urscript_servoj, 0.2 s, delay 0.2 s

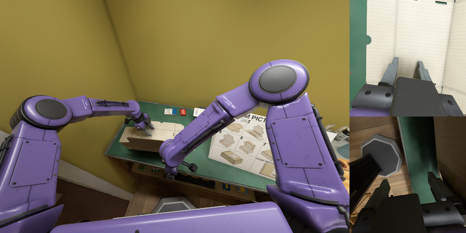R joints 122 5 50 126 -69 -53 49, 302 -16 915, 5 -2 -100, 95 -29 6, 91. L joints 108 16 30 76 -5 -52 -81, 548 112 878, -11 -36 -93, -96 29 0, 44. Torso joints 805. Base. Head -5 50. Camera 124 -6 1517, 64 -6 -77, -9 -100 0
servoj([2.1313, 0.0877, 0.8809, 2.2027, -1.2002, -0.9297, 0.8502]) # right
rq_move(7) # right
servoj([1.8908, 0.2786, 0.5275, 1.3347, -0.0828, -0.9052, -1.4187]) # left
rq_move(137) # left
set_torso([0.805])
set_base([0.000, 0.000, 0.0000])
set_head([-0.0872, 0.8734])

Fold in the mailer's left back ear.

servoj([2.1551, 0.3426, 0.7304, 2.2787, -1.2273, -0.9051, 0.6173]) # right
rq_move(91) # right
servoj([1.8687, 0.2747, 0.5295, 1.3169, -0.0825, -0.9069, -1.4265]) # left
set_torso([0.804])
set_base([0.000, 0.000, 0.0006])
